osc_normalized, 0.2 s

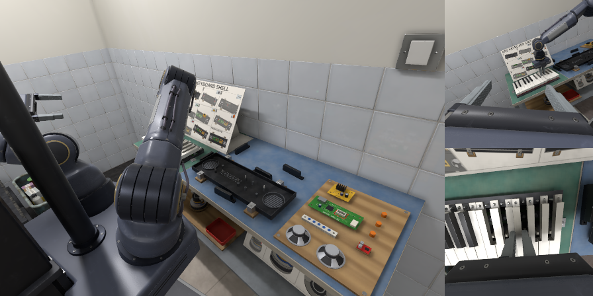R 502 187 42, 0 0 -100, -25 -97 0, 12. L 217 487 296, 87 -44 -22, -49 -78 -38, 110. Base. Camera -137 -533 546, 70 51 -51, 54 -84 -10

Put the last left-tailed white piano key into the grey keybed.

[0.000, 0.000, 0.000, 0.000, 0.000, 0.000, 0.51, 0.000, 0.000, 0.000, 0.000, 0.000, 0.000, -1.00, 0.000, 0.000, 0.000]
